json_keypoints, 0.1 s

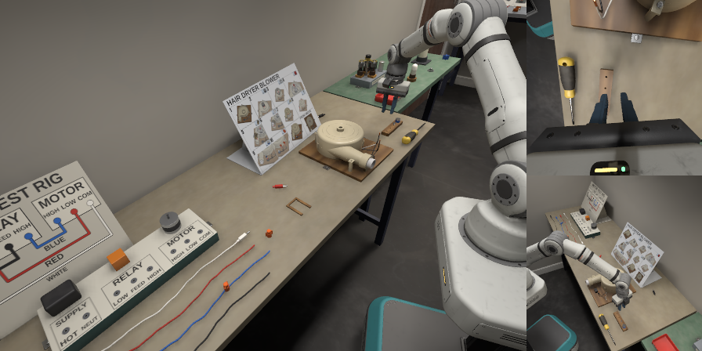R 322 -604 98, 0 1 -100, 97 -24 0, 22. Base. Camera 395 580 701, 31 -70 -64, -94 -33 -8
{"arm": {"points": [322.1, -604.6, 218.2, 302.0, -598.8, 98.2, 342.7, -608.9, 98.2]}, "base": [0.0, 0.0, 0.000]}

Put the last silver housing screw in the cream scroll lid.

{"arm": {"points": [293.7, -622.0, 186.0, 274.8, -613.0, 66.0, 313.3, -629.6, 66.0]}}
